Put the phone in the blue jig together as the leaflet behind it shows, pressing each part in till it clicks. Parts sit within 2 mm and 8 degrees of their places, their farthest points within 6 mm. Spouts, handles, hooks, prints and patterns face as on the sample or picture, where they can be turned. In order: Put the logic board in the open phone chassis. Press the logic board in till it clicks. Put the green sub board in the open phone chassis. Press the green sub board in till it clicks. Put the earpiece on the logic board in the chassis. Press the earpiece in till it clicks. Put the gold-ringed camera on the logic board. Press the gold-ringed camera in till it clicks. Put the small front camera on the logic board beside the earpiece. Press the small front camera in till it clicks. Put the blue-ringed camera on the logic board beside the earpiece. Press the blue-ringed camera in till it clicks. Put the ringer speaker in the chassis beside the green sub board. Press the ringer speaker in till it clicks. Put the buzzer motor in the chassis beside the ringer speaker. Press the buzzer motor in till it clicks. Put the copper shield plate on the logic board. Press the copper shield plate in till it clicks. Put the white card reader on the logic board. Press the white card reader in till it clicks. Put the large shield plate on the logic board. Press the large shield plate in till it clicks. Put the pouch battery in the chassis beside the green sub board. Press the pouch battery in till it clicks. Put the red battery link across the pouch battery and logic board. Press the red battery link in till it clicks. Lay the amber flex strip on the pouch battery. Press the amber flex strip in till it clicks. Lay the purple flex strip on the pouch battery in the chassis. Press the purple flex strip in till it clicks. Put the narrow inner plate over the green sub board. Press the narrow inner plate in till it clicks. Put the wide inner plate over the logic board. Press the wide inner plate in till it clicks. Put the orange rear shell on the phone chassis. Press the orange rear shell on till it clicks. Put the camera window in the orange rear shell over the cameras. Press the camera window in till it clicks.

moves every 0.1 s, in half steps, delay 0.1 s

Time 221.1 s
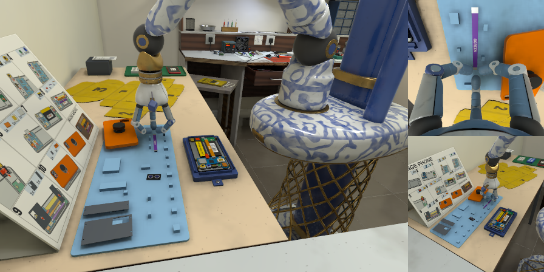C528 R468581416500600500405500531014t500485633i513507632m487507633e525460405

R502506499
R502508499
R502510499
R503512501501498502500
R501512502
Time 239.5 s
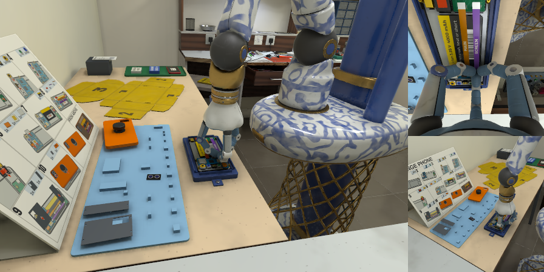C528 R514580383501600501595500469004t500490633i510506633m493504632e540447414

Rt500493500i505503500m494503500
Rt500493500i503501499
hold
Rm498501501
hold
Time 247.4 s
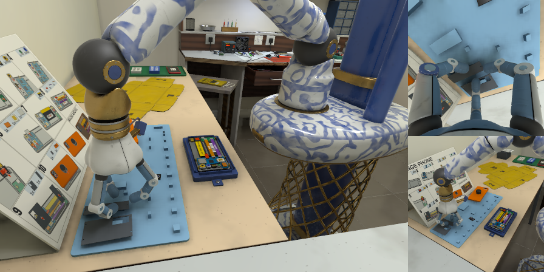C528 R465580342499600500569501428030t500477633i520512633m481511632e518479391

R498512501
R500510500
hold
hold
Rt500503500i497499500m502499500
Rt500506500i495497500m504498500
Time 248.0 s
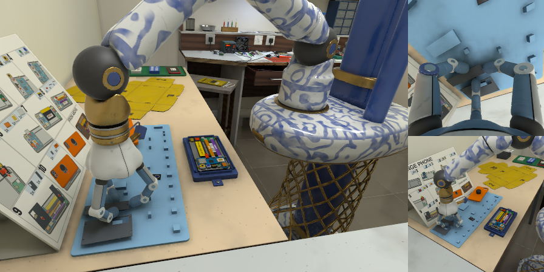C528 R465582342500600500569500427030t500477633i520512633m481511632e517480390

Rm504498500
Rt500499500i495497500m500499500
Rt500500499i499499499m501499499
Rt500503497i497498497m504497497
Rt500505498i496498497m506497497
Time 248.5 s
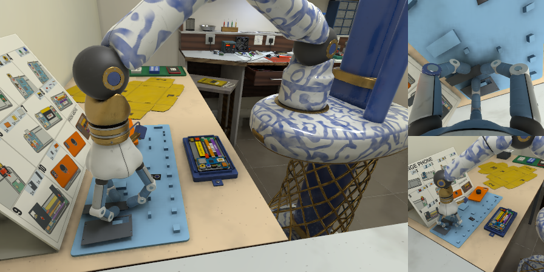C528 R465582342500600500569500427022t500480633i515509633m483510633e517480390

Rt500504498
Rm505496497
hold
Ri495497497
Rt500504498
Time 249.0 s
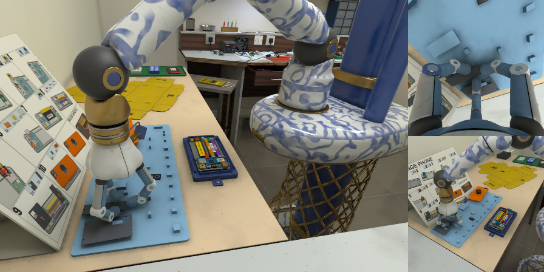C528 R465582342500600500569500427022t500481633i515509632m483510633e517480390

R501494502m506495496
R504486505m506496497
R513484521
R526486540
R542486564
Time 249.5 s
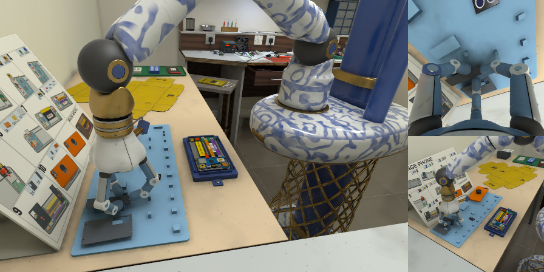C528 R467580345500600500569500427021t500481633i515508632m484510633e518477392

R557486585500502500500
R569486602501502502500e546420550
R574488611501502502500e551424553
R575488614e550432557
R575490614500502500500
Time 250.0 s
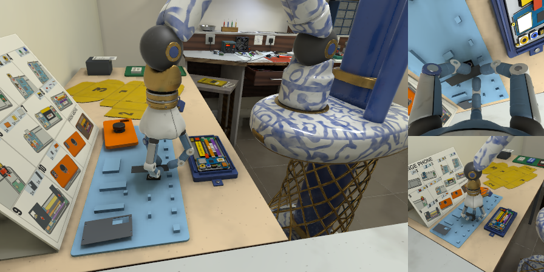C528 R484577369497600499568501426021t500481633i515508632m484510633e528458404

R575492614
R574494613502502499500
R570496606502502499500
R563496597
R551500578
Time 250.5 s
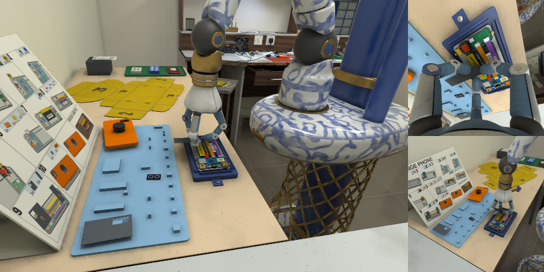C528 R504575398496600498566501425021t500481633i515508632m484510633e542445419

R537504555502502499500
R518508528
R505512509
hold
hold
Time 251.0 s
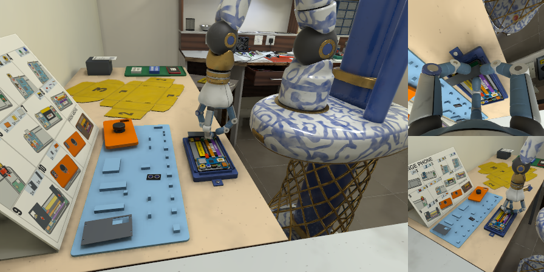C528 R510577408496600499566502425021t500481633i515508632m484510633e546442424

hold
R500500500
hold
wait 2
R500500500496496499500
R503500501492492501500
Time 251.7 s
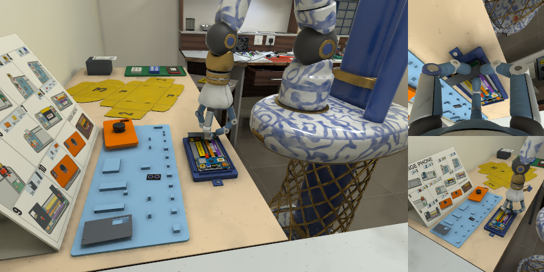C528 R510577407496600499566502425021t500481633i515508632m484510633e545442424

R503504501
R503508501
R500512500
R500510500
R500508500
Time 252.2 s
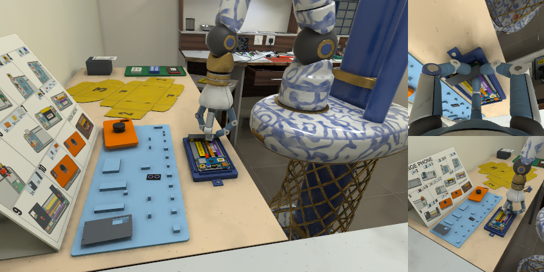C528 R510579407496600495568499427021t500481633i515508632m484510633e544443426

Rm505496496
R500504500t500502498i497499498m503497497
Rt500499499i501501500m500499499
Rt500497500i504503501m497501500
Rt500497501i505503501
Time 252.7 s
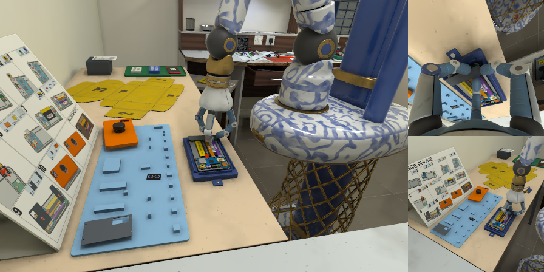C528 R510580407496600495568499427021t500481632i515508632m484510632e543443426

Rt500496501
Rt500498500
Rm498501501
R500498500t500501500
R500492500m498501501
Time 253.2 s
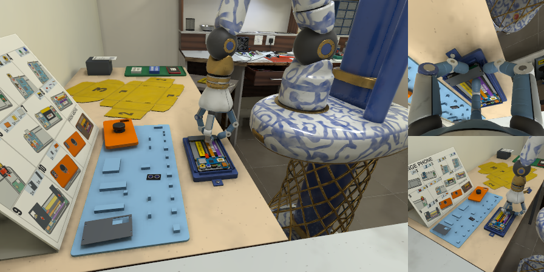C528 R511580407496600495568499427029t500477632i520511633m481511632e542444425

R500488500m499500500
R500490500
hold
hold
hold
R494500500t500505500i496497500m504498500
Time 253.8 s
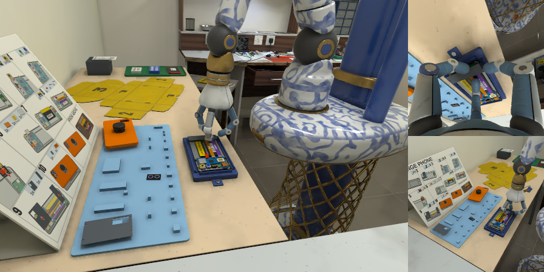C528 R510578407496600495568499427029t500478632i520512633m480511633e544443426

R489500499501500497500
R487500498t500504500i495497500m504498500
R486500496502500499500t500503500i495498500m504497500
R487498498504500499500t500503500i495498500m504497500
R489498497t500503500i495497500m504497500
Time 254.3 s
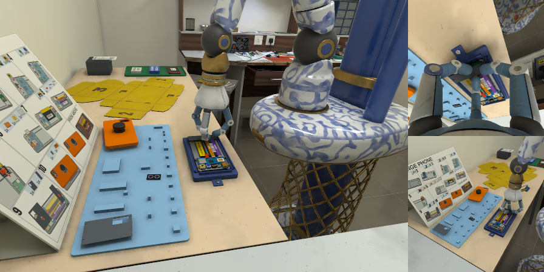C528 R508579407497600496568499427018t500483633i515508633m485509633e542444426

R488500495501500497500t500504500i495497500m505498500
R486500496501500497500t500504500i495497500m505498500
R487500498503500497500t500504500i495497500m505498500
R489500497t500505500i495497500m504497500
Rt500505500m504497500
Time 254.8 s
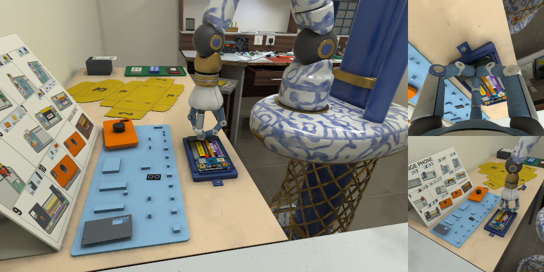C528 R504578406500600499568499427003t500490633i507504633m492505633e540445425

Rt500505500i497498499m504497499
Rt500502499i496498497m503498498
Rt500503498i494497496m505497497
Rt500503497m505497496
R500502500
R500506500t500503498
R500510500
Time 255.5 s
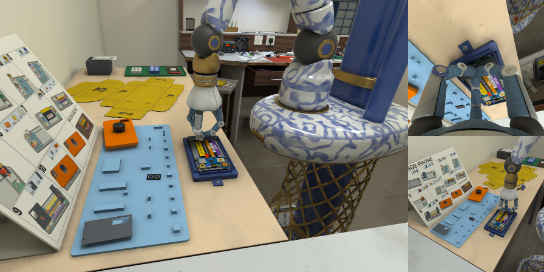C528 R504579406500600499568499427000t500492633i506503634m493504634e539445424

R500512500
R498514501
R498516501i495498497
R500520500t500507495i489494492m511494492
R500522500t500512492i482490486m517490486
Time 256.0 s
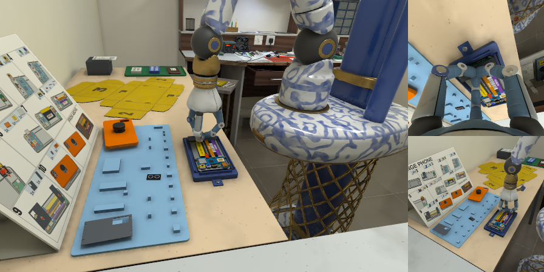C528 R504580406500600499568499427000t500493632i506503632m493503632e538446424

R498526501t500514491i480488483m520489484
R498528501m519489484
hold
hold
R497508499
R497488499t500513492i481489485m518490485
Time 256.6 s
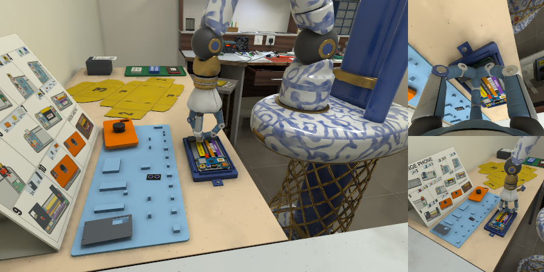C528 R504580406500600499568499427000t500494631i505503631m494503631e538446424

R497478499t500504496i490494493m509495493
R499476496t500486504i510506503m490506503
R489484480t500475507i524514507m479513507
R481490460t500475507m478514507
R469494437500498500500t500483503i519511504m481511504
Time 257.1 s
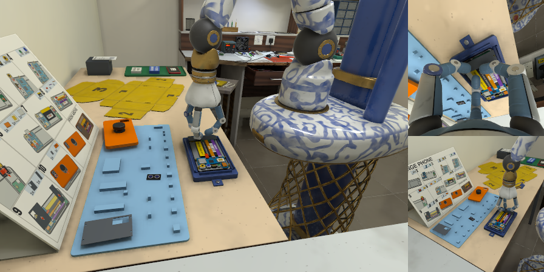C528 R502576403500600499568499427029t500476637i519511637m482511637e541444424

R460496416t500492500
R453498400500498500500e472528446
R450498390e470534440
R448498386
R447500389499498503500
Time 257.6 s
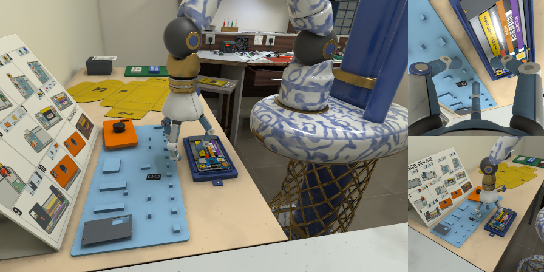C528 R490575379501600500569500428058t500464638i532519639m468519639e534451413

R447502389t500499501
R449504388498498501500
R447504389498498501500t500499501
R447506389
R451506394499498503500
